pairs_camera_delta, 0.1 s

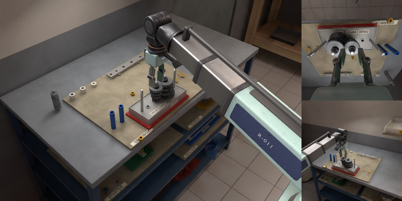R 21 -74 1103, -1 75 66, -66 49 -57, 36. Base. Camera 826, 1 -75 -66

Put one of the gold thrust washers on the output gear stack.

position x=+12 y=-43 z=-6 rotation rx=+0.0 ry=+0.4 rz=+0.3 grip=+3 | base forward=+0 left=+0 turn_left=+0.0
